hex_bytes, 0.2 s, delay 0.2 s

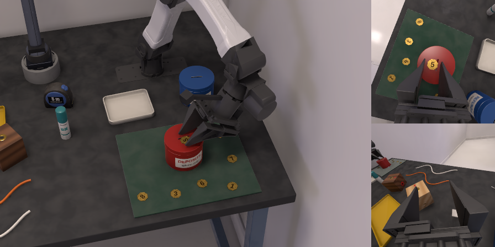R -704 1017 917, 77 22 -61, -63 3 -78, 75. L -4 1045 969, -52 82 -23, -40 0 92, 36. Camera 1136, 0 72 70, 100 0 0

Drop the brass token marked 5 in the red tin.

80080080080080080000080080080080080080097D
